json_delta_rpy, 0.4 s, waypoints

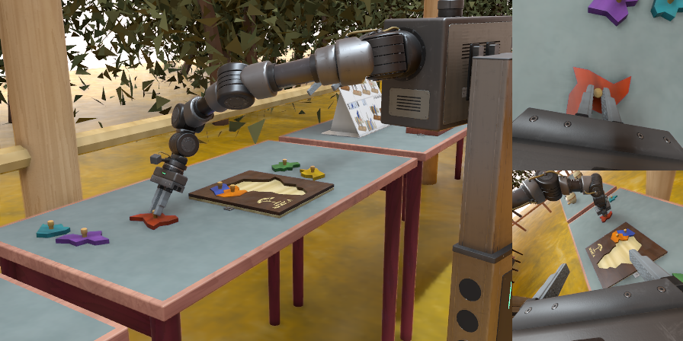R 529 -38 326, -5 88 -47, 97 -6 -22, 110. L 589 604 35, 0 53 -85, 100 0 0, 16. Base. Camera -754 1389 558, 73 -63 -26, -66 -75 -2

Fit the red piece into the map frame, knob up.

{"right": {"position": {"x": 0.0, "y": -0.2, "z": 0.0}}, "left": {"position": {"x": -3.3, "y": -14.2, "z": 50.3}, "rotation": {"roll": 0.0, "pitch": 0.0, "yaw": -3.2}, "grip": 0.00}}
